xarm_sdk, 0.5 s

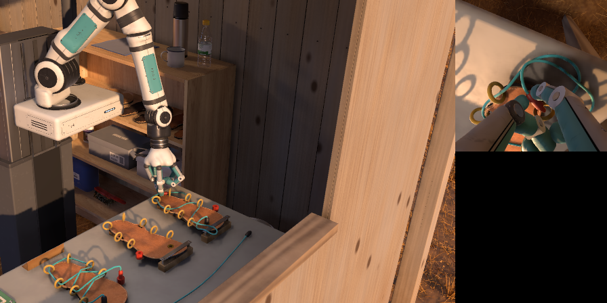R 444 70 49, 17 -15 -97, 64 77 0, 37, tips 0 25 106, 11 -2 149, 16 22 108, -16 22 108, -11 -2 148. Base. Camera 1417 -1241 975, -44 79 -43, 86 51 7
arm.set_servo_cartesian([444.0, 69.8, 48.9, -180.0, 13.2, 140.0])
arm.set_gripper_position(199)
arm.move_thumb(0.0, 25.4, 106.3)
arm.move_index(10.9, -2.1, 148.6)
arm.move_middle(15.8, 22.2, 108.3)
arm.move_ring(-16.1, 21.5, 108.0)
arm.move_little(-10.7, -2.2, 148.4)
base.move(0.0, 0.0, 0.0)

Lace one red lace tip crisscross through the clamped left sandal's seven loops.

arm.set_servo_cartesian([448.2, 84.2, 47.3, -180.6, 22.8, 124.6])
arm.set_gripper_position(196)
arm.move_thumb(0.0, 25.5, 106.4)
arm.move_index(4.3, -1.4, 145.5)
arm.move_middle(16.2, 21.4, 108.3)
arm.move_ring(-16.0, 21.5, 107.8)
arm.move_little(-3.3, -1.2, 144.7)
base.move(0.0, 0.1, 0.0)
